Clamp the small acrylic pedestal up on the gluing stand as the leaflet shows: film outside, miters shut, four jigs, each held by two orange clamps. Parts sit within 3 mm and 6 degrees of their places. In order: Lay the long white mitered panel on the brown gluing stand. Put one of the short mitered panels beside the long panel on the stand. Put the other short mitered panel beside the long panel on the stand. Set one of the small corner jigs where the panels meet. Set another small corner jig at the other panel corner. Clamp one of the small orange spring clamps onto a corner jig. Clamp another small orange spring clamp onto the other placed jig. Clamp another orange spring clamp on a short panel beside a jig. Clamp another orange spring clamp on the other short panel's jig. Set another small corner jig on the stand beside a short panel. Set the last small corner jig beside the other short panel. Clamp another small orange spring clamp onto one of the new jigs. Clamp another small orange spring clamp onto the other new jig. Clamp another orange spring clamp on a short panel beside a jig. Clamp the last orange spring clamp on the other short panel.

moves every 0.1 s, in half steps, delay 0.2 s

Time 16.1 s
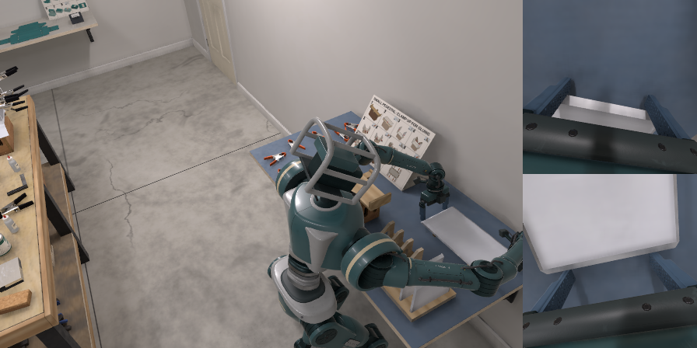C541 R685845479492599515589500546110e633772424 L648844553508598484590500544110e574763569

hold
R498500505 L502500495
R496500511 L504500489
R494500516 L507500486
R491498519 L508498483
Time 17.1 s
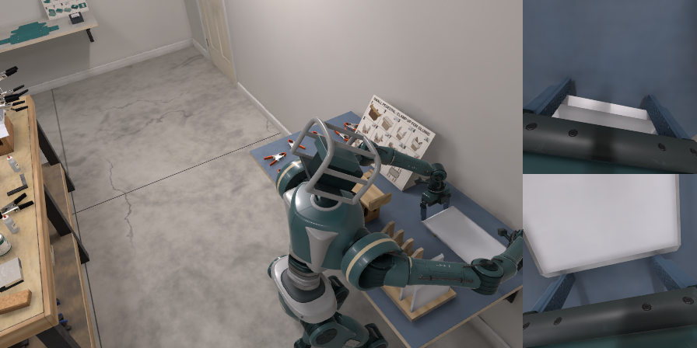C541 R684843480493599513589500546110e633769424 L648842553506599486590501544110e575761569

R453406533 L471406489e469418540
R442400538506498504500 L460400493e458414544
R434400544 L452400499
R426406551 L444406507
R421414558 L440414513
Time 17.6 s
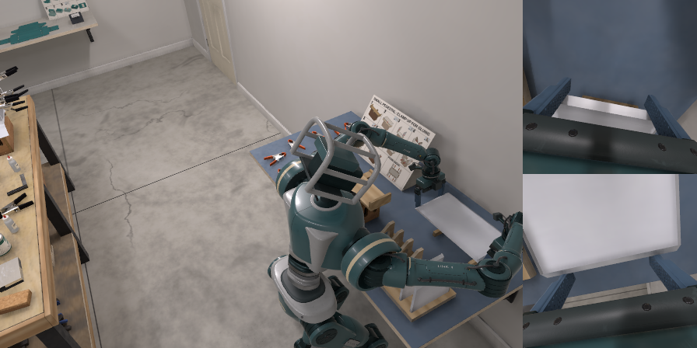C541 R673819483494599513589500546110e632759415 L636818557506599486590500544110e565742580

R416418563 L437418516
R413420566 L434420518
R410432569 L431432521
R405446574e502468530 L426448525
R401466578 L422466532
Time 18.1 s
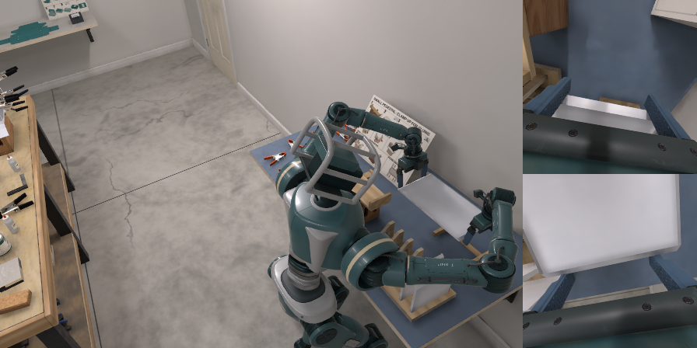C541 R656802493494599513589500546110e632750415 L619801566506599487589500545110e546729593

R397480584 L419480535e408512549
R396490587 L416490538e405524548
R394492587 L415494541e402540545
R394494587509500505500 L415494541
R394494587 L416496538
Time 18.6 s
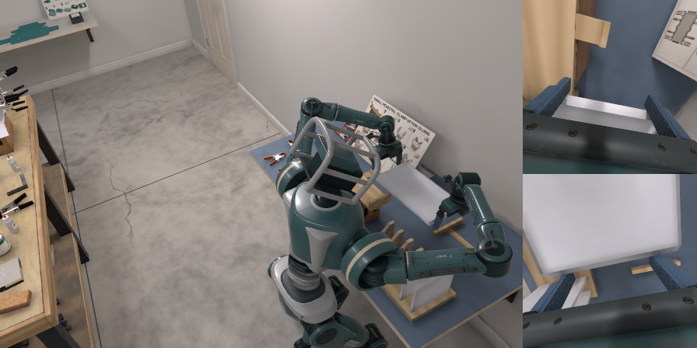C541 R630799509494599512589500546110e632745425 L593798583507599487589500545110e520732606

R393494585 L416496538
R391494586 L415496539e404556511
R392494588 L415496541493502499500
R394494587 L415498541
R399492585 L420498537
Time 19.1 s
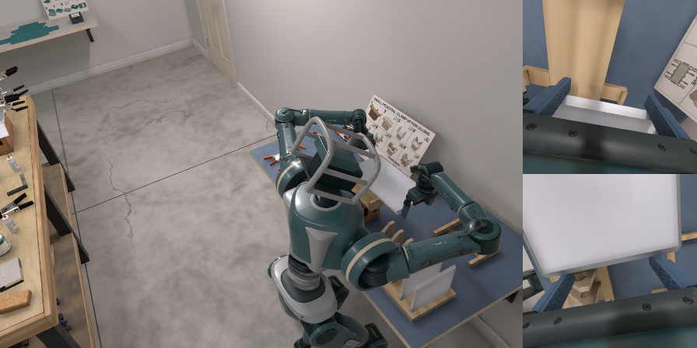C541 R609799524494599511588500547110e631743444 L572798598506599487589500545110e493745609

R403492579 L425498533
R422492566 L445498519
R444494552 L466498506
R467494538 L490496491
R480492528
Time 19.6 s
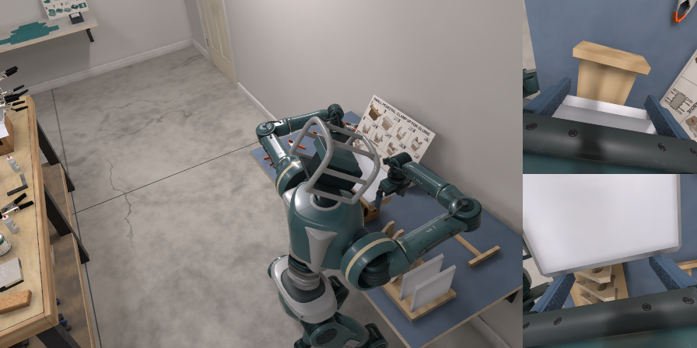C541 R590800536494599511588500547110e626741461 L553798611506599486589500545110e477757606

hold
hold
R482494529 L505500482
R477496536508502503500 L500502491494504496500
R470500546508504503500 L496506500
R467504549 L493512505491504495500
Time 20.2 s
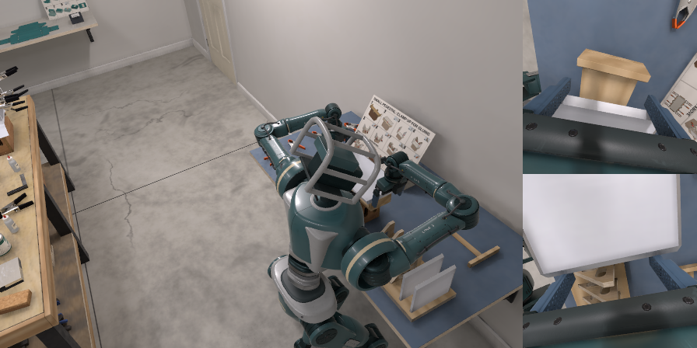C541 R589800537493599511588500547110e625741463 L552798612506599487589501545110e476758606

R470510546508504503500 L496518502491504495500
R475516539 L501522493
R480522530 L504526485494504496500
R485524526e495510513 L508528479
R486522523 L509528476
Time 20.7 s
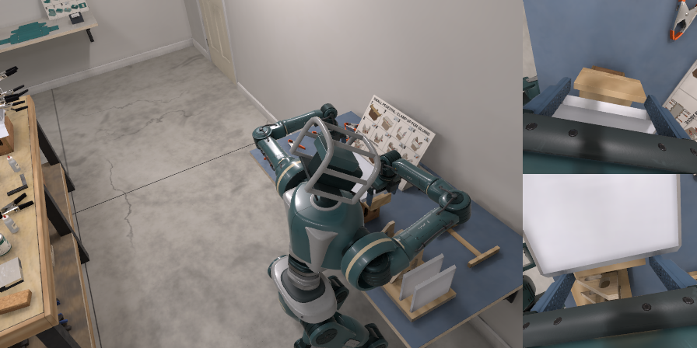C541 R585804543494599510589500546110e622743469 L549803618507599486589500545110e474760605

R486520523 L509526476
R485518522 L509522476
R485516522 L509518476
R486510523 L509514476
R486504523 L510510478
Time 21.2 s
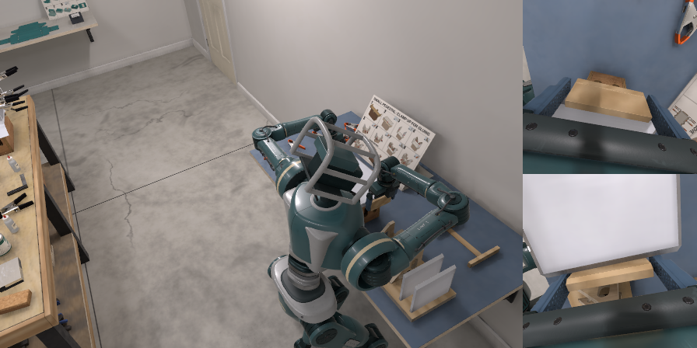C541 R585811543494599511589500546110e622746470 L549810618507599486589500545110e473761604

R486498523 L510506478
R486498523 L509504476
hold
L509504476
hold
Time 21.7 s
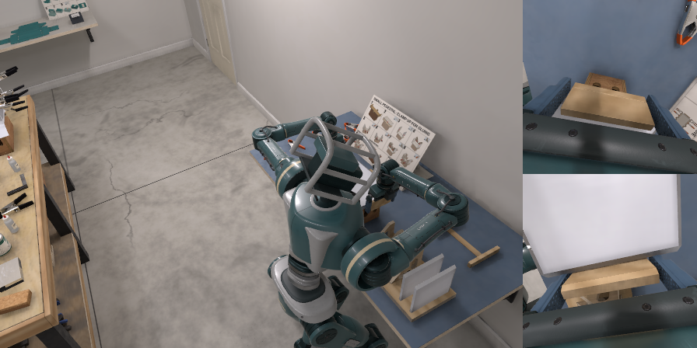C541 R585814543495599511589500546110e622747470 L549812618508599486589500545110e473761604

hold
R489494520 L508504479495504498500
R490494517508504503500 L507504482
R494496511505502502500 L505502487497502499500
R499496507503502501500 L502500495
R501494497 L499498503497500499500
R506486489 L496490511
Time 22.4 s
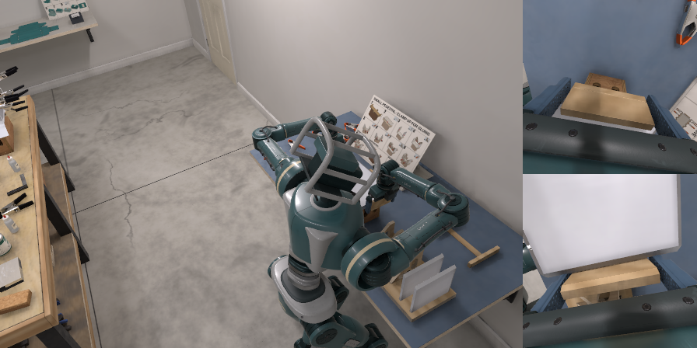C541 R585814543494599512589500546110e623747470 L549812618507599486590500545110e473761604

R511470480500500500500 L490474517500500500500
R514452477500502500500 L491456519
R517438473500506500500 L491442519
R525434463498514501460 L494438516
R541446443496526502460 L496448511
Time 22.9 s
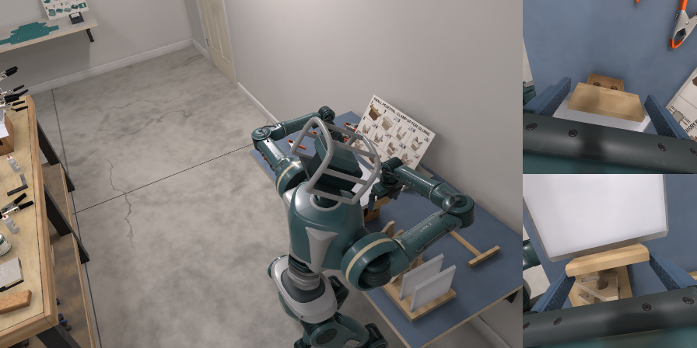C541 R588804538495599512590499544110e625742464 L547804622508599486590500545110e473760604

R556464423496540500460 L498466505
R570478409494552501500 L499482503
R574486400494558501500e514480391
R577488397494560501460e508484388
R579488396494560501460e500490389
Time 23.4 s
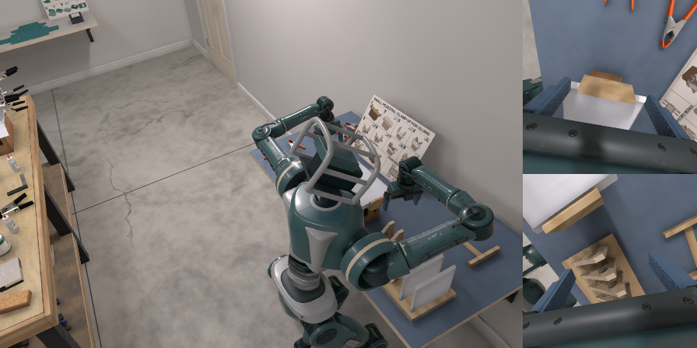C541 R605795515500599510600500502095e630735441 L546796623508599485590500544110e474759605

R579488396492558501460e494496391
R579490396493560503460e488502396
R577488397493560503467
R578488394494560502500
R577488397494558502500
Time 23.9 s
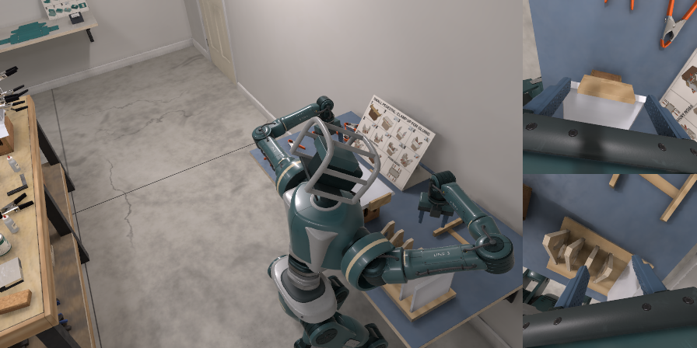C541 R626791488502600505587501450050e628735412 L546796623508599485590500544110e474759605

R577490397495560504500
R573494401495556504500
R568504410494552502500e474514446
R551526432494538502500e482514464
R533546455496526502500e490518478
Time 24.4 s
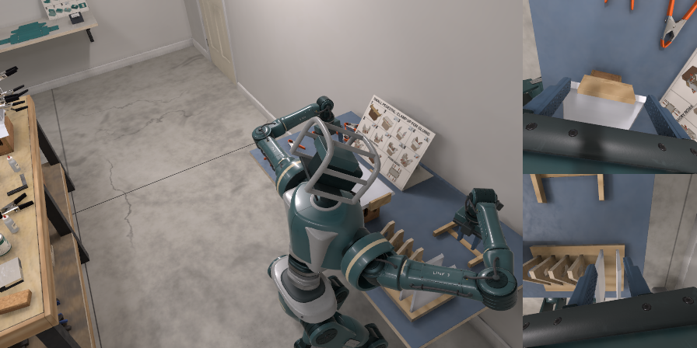C541 R643790465500600502555501416040e621740392 L546796623508599485590500544110e474759605

R516552478
R506542493499504498500
R500526500
hold
hold
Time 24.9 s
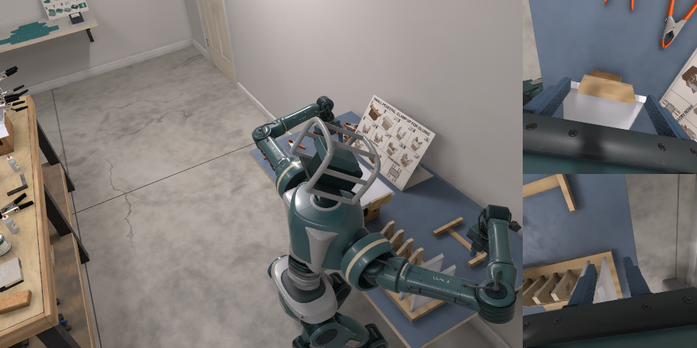C541 R648800459500600500544500410040e620744389 L546796623508599485590500544110e474759605

hold
B496502500
B487508500
B474515501
B462522501
B453528501
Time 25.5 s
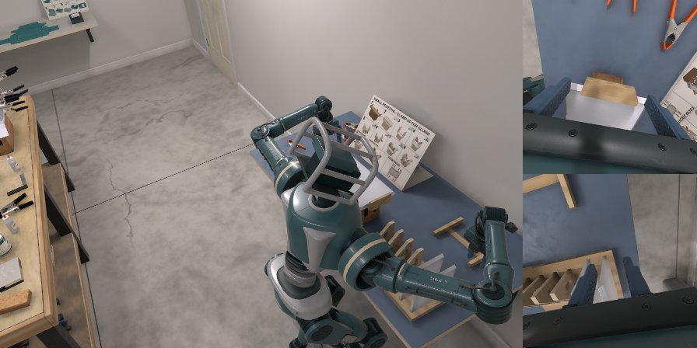C541 R642800460500600500544500410040e614744390 L541796624507599486590500544110e468759605

B449530501
B450530501
B455526501
B464521501
B477514501
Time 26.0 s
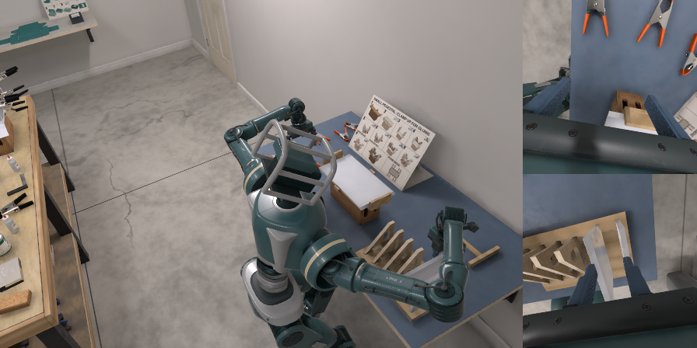C541 R613800463500600500545500411040e585744392 L510796626508599485589500545110e438759607

B491506500
hold
hold
hold
hold
